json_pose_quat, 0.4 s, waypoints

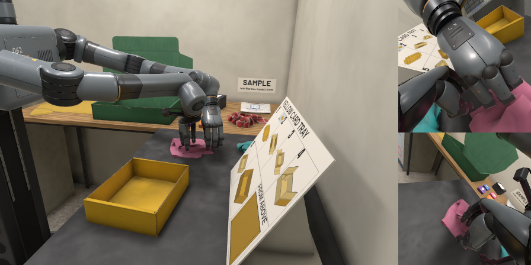R 614 75 57, 4 1 -100, -33 95 -1, 31, tips 17 22 124, 26 70 125, 6 70 125, -15 71 121. L 694 96 57, -1 0 -100, -35 94 0, 31, tips 17 -23 124, 26 -70 124, 6 -71 125, -15 -71 121. Base. Camera 798 -814 444, -14 92 -35, 99 16 1
{"right": {"position": [0.614, 0.075, 0.057], "rotation": [0.020, -0.165, 0.986, 0.000], "gripper": 0.031, "thumb": [0.017, 0.022, 0.124], "index": [0.026, 0.070, 0.125], "middle": [0.006, 0.070, 0.125], "ring": [-0.015, 0.071, 0.121]}, "left": {"position": [0.694, 0.096, 0.057], "rotation": [0.004, 0.176, -0.984, 0.001], "gripper": 0.031, "thumb": [0.017, -0.023, 0.124], "index": [0.026, -0.070, 0.124], "middle": [0.006, -0.071, 0.125], "ring": [-0.015, -0.071, 0.121]}, "base": [0.000, 0.000, 0.000]}

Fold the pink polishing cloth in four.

{"right": {"position": [0.616, 0.070, 0.098], "rotation": [0.016, -0.163, 0.986, 0.001], "ring": [-0.015, 0.070, 0.120]}, "left": {"position": [0.696, 0.092, 0.103], "rotation": [0.003, 0.176, -0.984, 0.002], "index": [0.026, -0.071, 0.124]}}
